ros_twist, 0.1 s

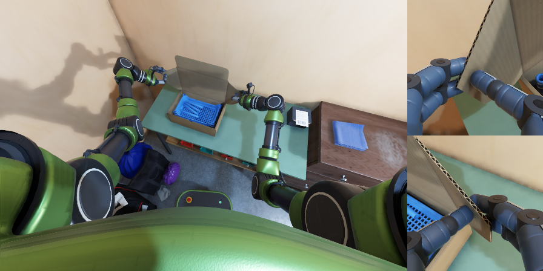R 672 -145 1017, 80 28 -54, 33 -94 1, 1, tips 0 -10 143, 12 2 145, -12 14 145. L 790 285 1018, 76 -45 -47, -65 -58 -49, 1, tips 0 4 142, 12 -13 146, -12 -15 145. Base. Camera 99 5 1661, 43 3 -90, 7 -100 0

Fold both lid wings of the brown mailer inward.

right_twist: {linear: {x: -0.075, y: 0.124, z: 0.005}, angular: {x: 0.00, y: -0.17, z: -0.51}}
right_gripper: {position: 0.000}
right_thumb: {thumb_x: 0.000, thumb_y: 0.000, thumb_z: 0.000}
right_index: {index_x: 0.000, index_y: 0.000, index_z: 0.000}
right_middle: {middle_x: 0.000, middle_y: 0.000, middle_z: 0.000}
left_twist: {linear: {x: -0.136, y: -0.059, z: 0.008}, angular: {x: -0.63, y: 0.39, z: 0.45}}
left_gripper: {position: 0.000}
left_thumb: {thumb_x: 0.000, thumb_y: -0.011, thumb_z: 0.012}
left_index: {index_x: 0.000, index_y: 0.014, index_z: -0.006}
left_middle: {middle_x: 0.000, middle_y: 0.017, middle_z: 0.000}
cmd_vel: {linear: {x: 0.000, y: 0.000}, angular: {z: 0.00}}
